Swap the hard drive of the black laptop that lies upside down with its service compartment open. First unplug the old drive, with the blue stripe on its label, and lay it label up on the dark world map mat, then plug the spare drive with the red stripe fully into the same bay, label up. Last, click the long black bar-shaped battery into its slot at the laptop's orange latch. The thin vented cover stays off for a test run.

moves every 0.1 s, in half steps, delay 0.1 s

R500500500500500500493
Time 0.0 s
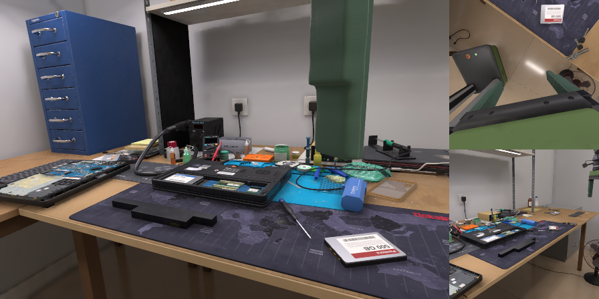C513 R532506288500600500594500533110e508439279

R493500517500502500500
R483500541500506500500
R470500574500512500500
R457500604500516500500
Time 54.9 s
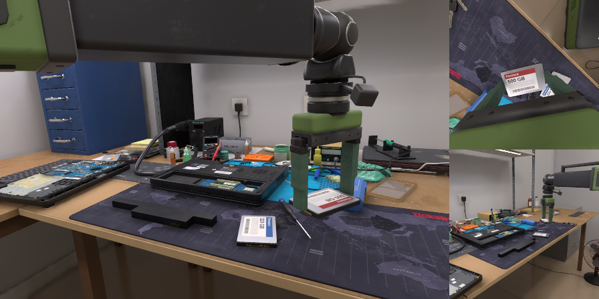C513 R540547362500600500416500445099e521480345

R392500605503412499500
R393500603502412501500
R393500603502412501500
R393500603502412501500
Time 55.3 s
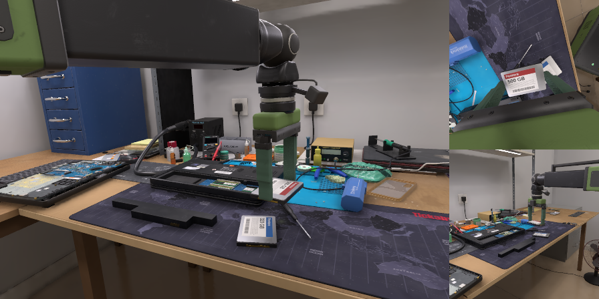C513 R523547378501600501451501413099e506480359

R392500605502412501500
R392500605502410501500
R392500605502410501500
R392500605502412501500
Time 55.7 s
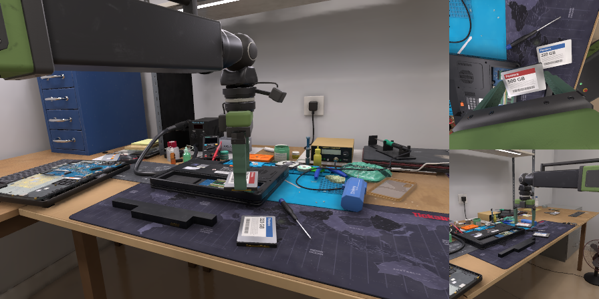C513 R507547394500600502498502400099e492480373

R393500603502412501500
R392500605502412501500
R393500603502412501500
R392500605502412501500
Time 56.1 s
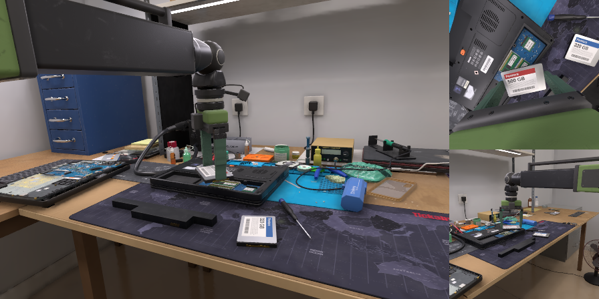C513 R490547410499600502544502410099e479480387

R394500601502412501500
R401500593501420503500
R415500580501432503500
R436500560501448503500
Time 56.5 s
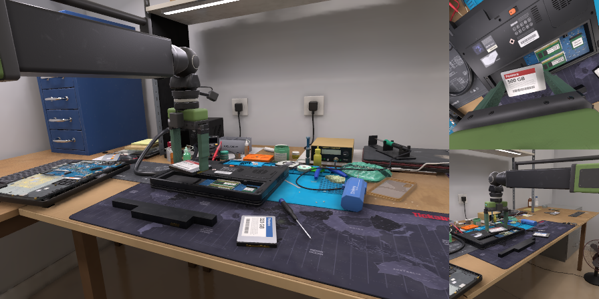C513 R474547425497600501579503438099e466480402

R455500542502464501500
R475500524502478501500
R487500512
hold
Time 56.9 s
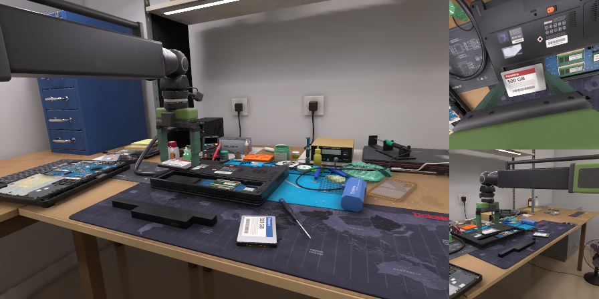C513 R469547431497600502588504452099e462480406

hold
hold
R501500503
hold
hold
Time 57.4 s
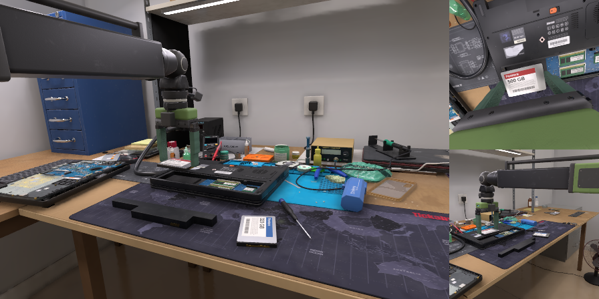C513 R468547431497600502588504452099e461480407

R499500502
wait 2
R500504500
R500518500e500518500
R500536500e500536500
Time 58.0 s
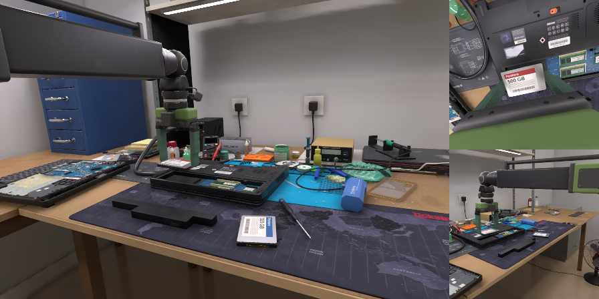C513 R468548431497600502588504452099e461481407

R500552500e500550500
R500556500e500556500
R500546500e500548500
R500528500e500530500
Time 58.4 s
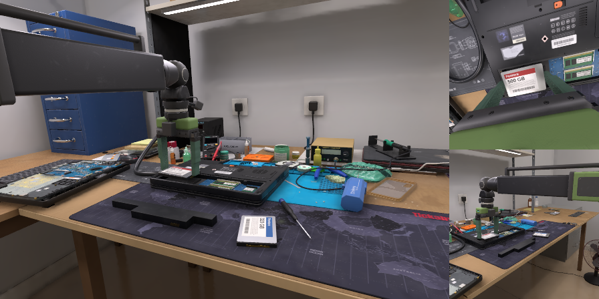C513 R468556431497600502588504452099e461489407

hold
hold
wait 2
R503500499
R506500496
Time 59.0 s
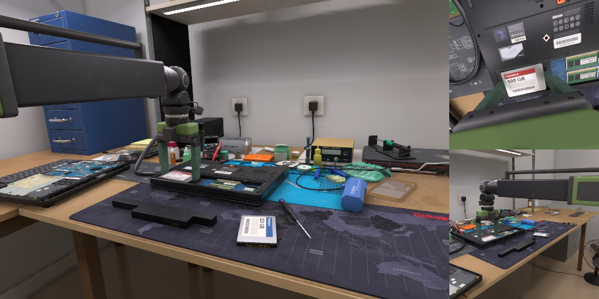C513 R468557431497600502588504452099e461490407

hold
R503500497500500500510
R500500500500500500507
hold
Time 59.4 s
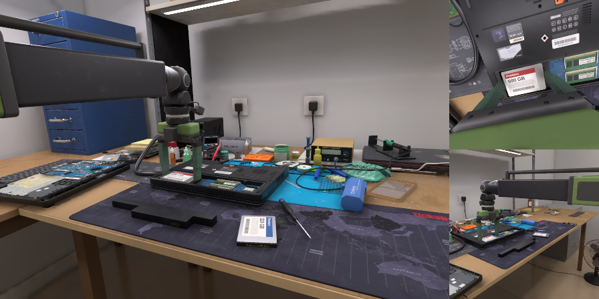C513 R469557431497600502588504452106e462490406

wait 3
R499498502
R499494502
R499492502
hold
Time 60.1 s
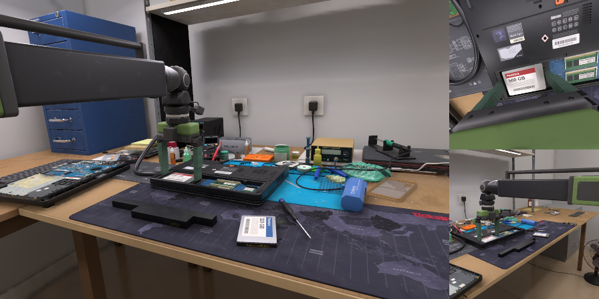C513 R469557431497600502588504452106e462490407

hold
hold
R500500500500500500460
R499500497497498497460
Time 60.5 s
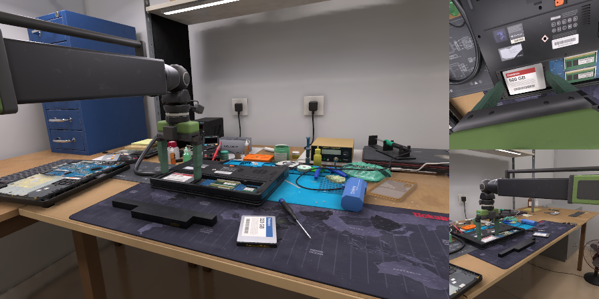C513 R469556431497600502588504452106e462489407

R497500497497498492460
R496500498497498492460
R498500499498500495469
hold
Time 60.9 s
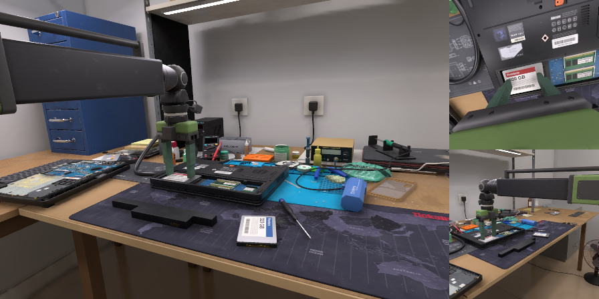C513 R469556431500600500588500453050e460489407

hold
hold
R499502502
R499506502
R500512500
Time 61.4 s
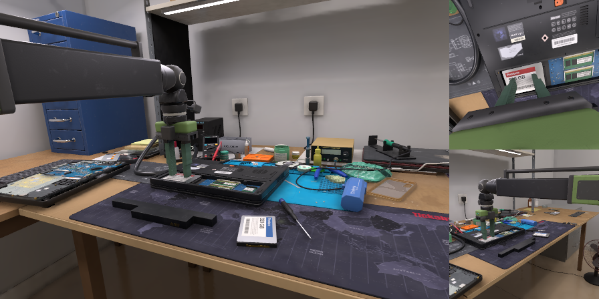C513 R469556431500600500588500453040e460489408

hold
hold
hold
hold
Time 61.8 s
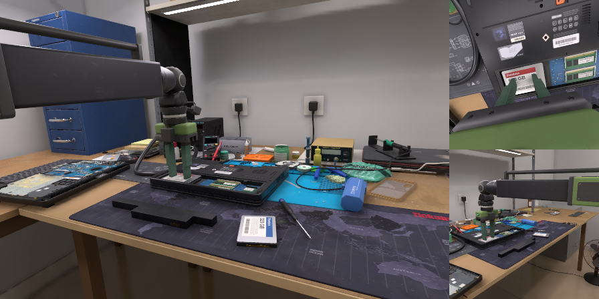C513 R468557431500600500588500453040e460491408

R500498500
R500486500e500484500
R500468500e500466500
R500448500e502452501
R500438500e502442501
R500442500e500442500
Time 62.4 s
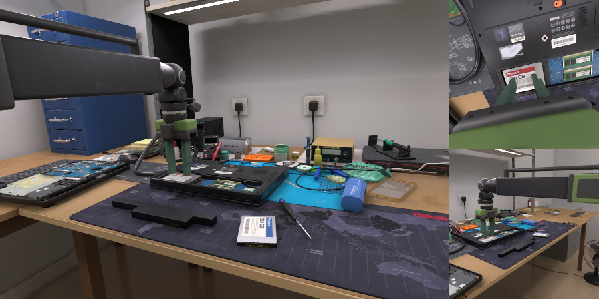C513 R468553431500600500588500453040e459484408

R500456500e500456500
hold
hold
hold
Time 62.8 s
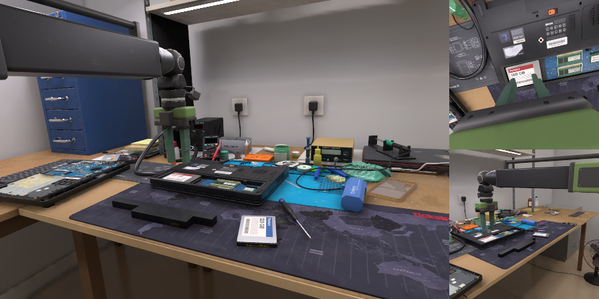C513 R468546431500600500588500453040e459479408

hold
R501500483500516500530
R502500464500532500500
R502500438500554500500
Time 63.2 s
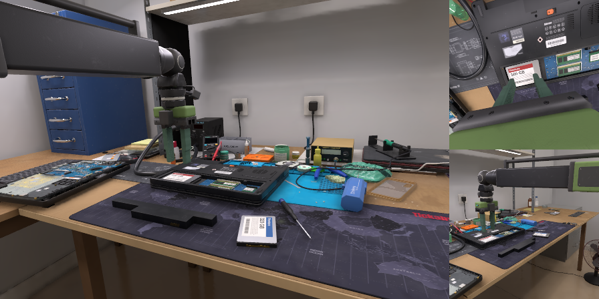C513 R469546429500600500585500447060e459479406

R502500421500570500500
R501500409500582500500
R502500406500586500500
R501500403500586500500
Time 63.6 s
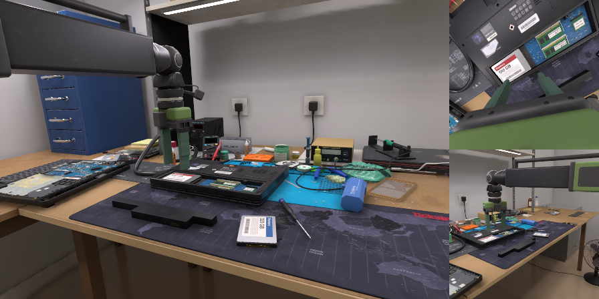C513 R469546416500600500558500418070e459479393

R501500403500586500500
R501500403499586502500
R503500404499588502500
R503500404497588501500
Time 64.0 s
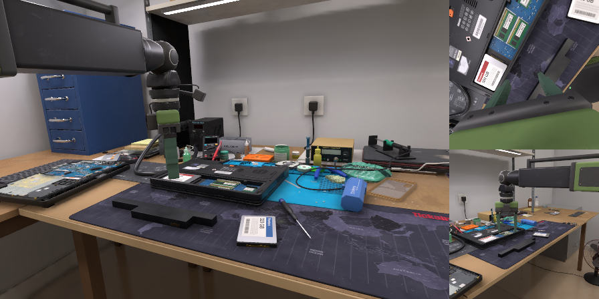C513 R469546401500600501515501401070e459479378

R502500406498586499500
R501500414498578499500
R500500426500566500500
R499500444500550500500
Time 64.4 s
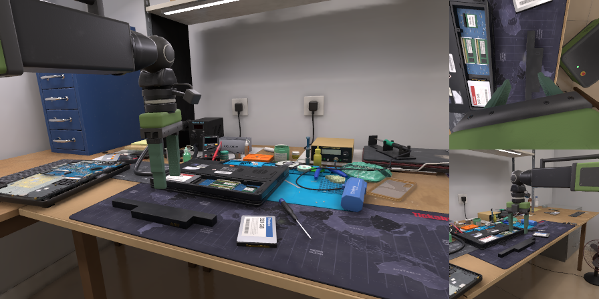C513 R469546387500600500471500404070e458479365

R501500461500536500500
R501500477
hold
R500500496498504499500
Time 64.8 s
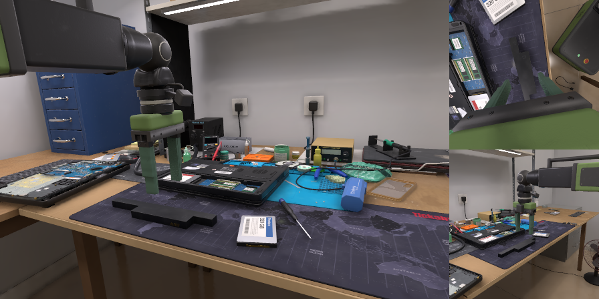C513 R469546382500600500457500410070e458479360

hold
hold
hold
R501500498
hold
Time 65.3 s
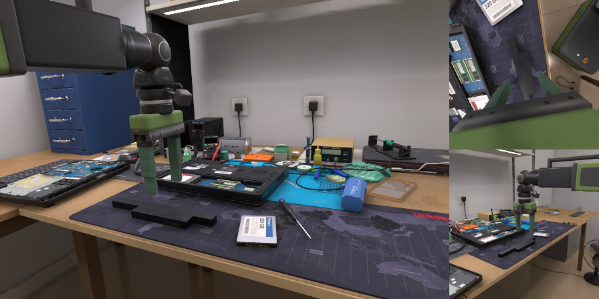C513 R469546382500600500456500410070e458479360

hold
R501500498
hold
R501500498
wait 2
R500504500
R500518500e503518499
R500536500e503536499
R500556500e501550498
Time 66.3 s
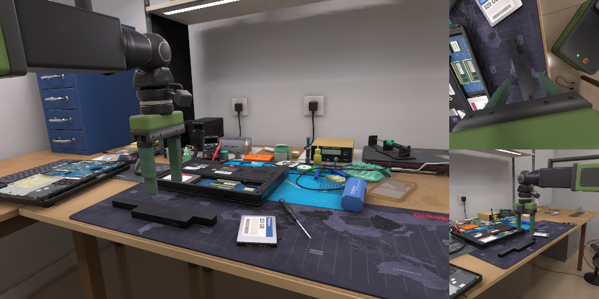C513 R470547381500600500456500410070e458481359

R500568500e501558498
R500570500e501562498
R500564500e501562498
R500548500e501548498
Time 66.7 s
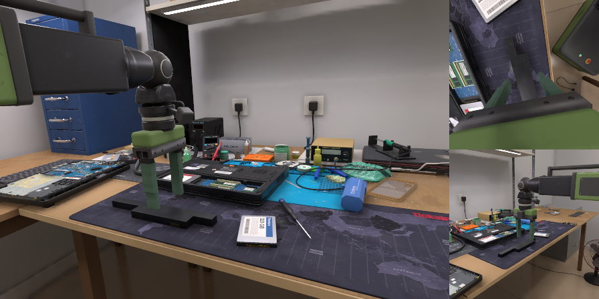C513 R470556381500600500456500410070e458491359

hold
hold
hold
hold
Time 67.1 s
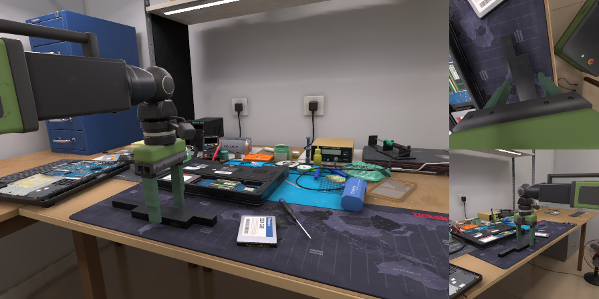C513 R470561381500600500456500410070e458494359

R500500500500500500466
hold
hold
hold
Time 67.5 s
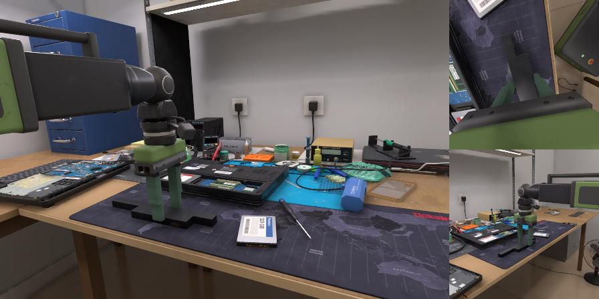C513 R470561381500600500456500410048e458494359

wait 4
R499500502
hold
hold
R499496502
R499482502e500482500
R499462502e500464500
R500442500e503448499
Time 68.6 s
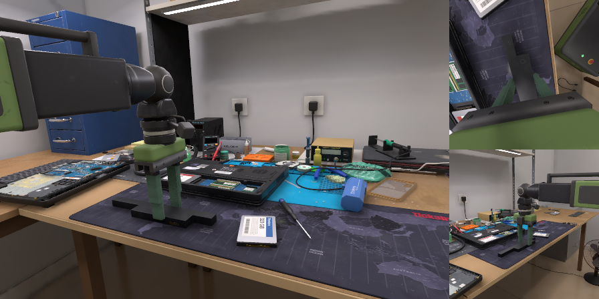C513 R470559381500600500456500410048e458492359

R498430499e503440499
R498428499e501438498
R500434500e503438499
R500450500e503452499
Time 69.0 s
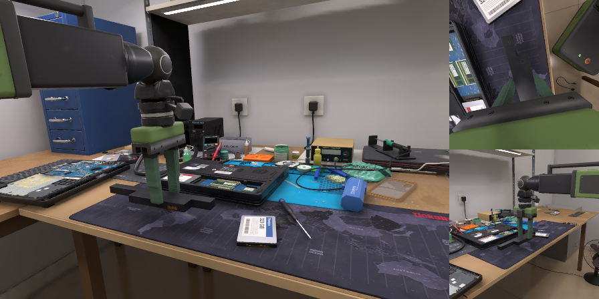C513 R469549381500600500456500410048e458482359

Re503472499
hold
hold
hold
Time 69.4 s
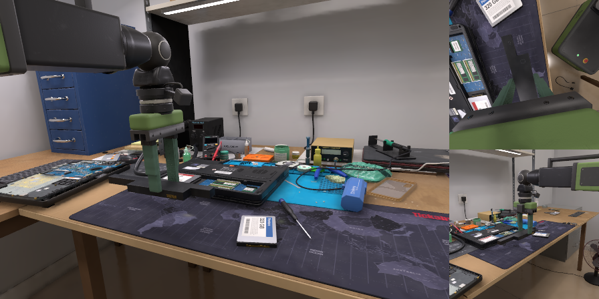C513 R469546381500600500456500410048e458479359

R514500523504500500500
R530500549505500498500
R551500581510500496500
R566498603512500492500
R575496617515500489500
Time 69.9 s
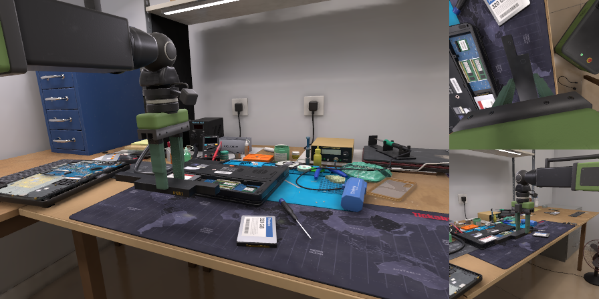C513 R474546389502600502456503410048e463479367

R579496623515502489500
R580494626515502489500
R580494626515502489500
R580492626515500489500
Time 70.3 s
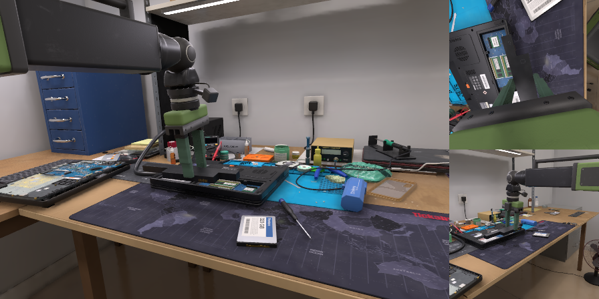C513 R486545408507599510456512411048e471479381

R580492626516500487500
R580490626516502487500
R578490625518502488500
R578488625517502490500
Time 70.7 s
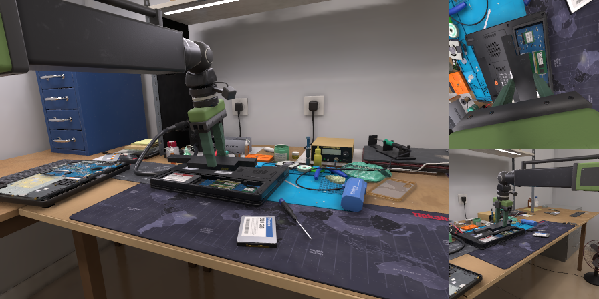C513 R499544428514598517456521413048e479479396

R579488623515500489500
R573486612515500489500
R562486597513500490500
R546488573509502493500
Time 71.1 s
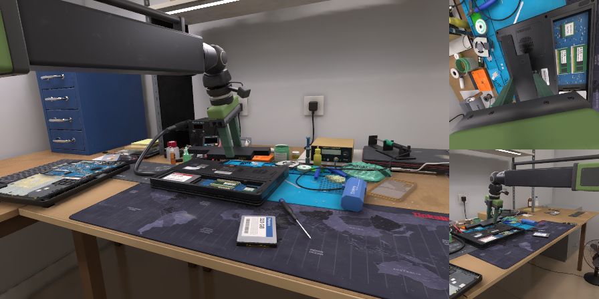C513 R511543446519595525457531415048e487479409

R533490550507502494500
R518494529
hold
hold
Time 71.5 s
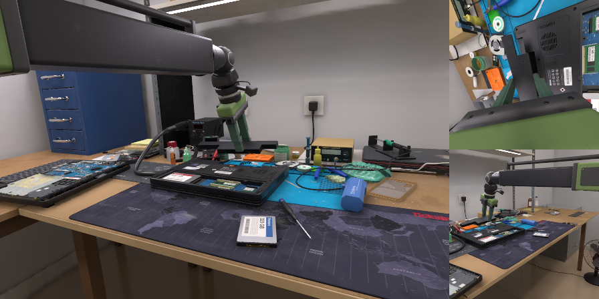C513 R516541454522593528458535416048e489479414

hold
hold
R503500497502500501500
R508500497502502501500
hold
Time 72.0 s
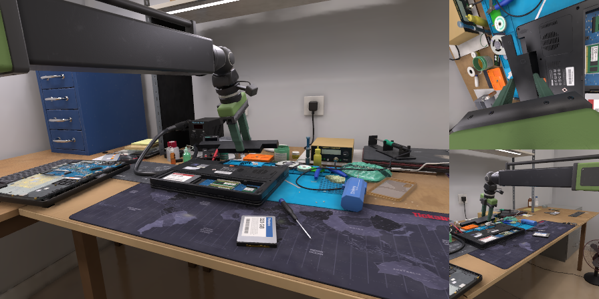C513 R517541454522593528458535417048e490479413

R505498498
hold
R501498498
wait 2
R500504500
R500516500e500518500
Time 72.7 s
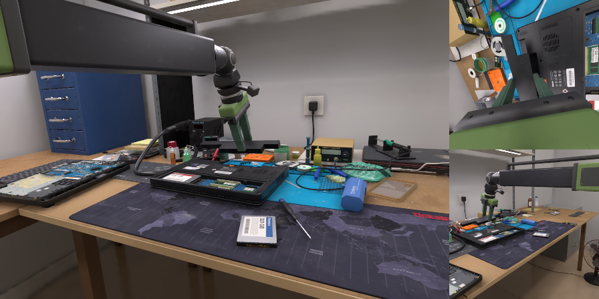C513 R517541454522593528457536417048e490479413

R500534500e499534502
R498550499e499548502
R498554499e498556499
R498546499e498548499
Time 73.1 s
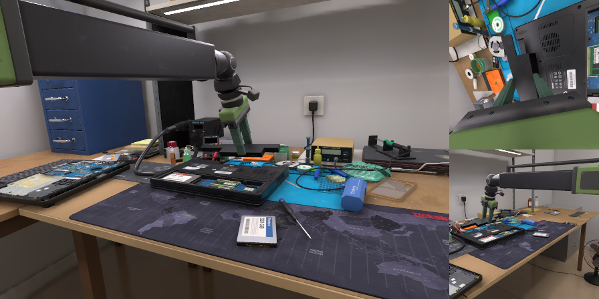C513 R517547454522593528457536417048e490485413

hold
hold
hold
hold
